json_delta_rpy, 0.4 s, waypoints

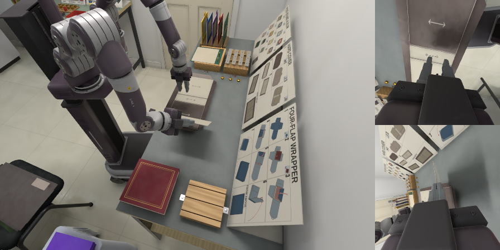R 475 -309 995, 70 42 -58, -18 -68 -71, 1. L 437 -28 927, 8 -2 -100, -96 27 -8, 28. Base. Camera 495 -797 1604, -4 61 -79, 100 2 -3

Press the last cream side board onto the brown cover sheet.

{"right": {"position": {"x": -28.5, "y": 104.4, "z": -45.4}, "rotation": {"roll": 11.8, "pitch": -3.0, "yaw": 0.2}, "grip": 0.00}, "left": {"position": {"x": 0.2, "y": 0.1, "z": -0.4}}, "base": {"forward": 0.0, "left": -0.1, "turn_left": 0.0}}
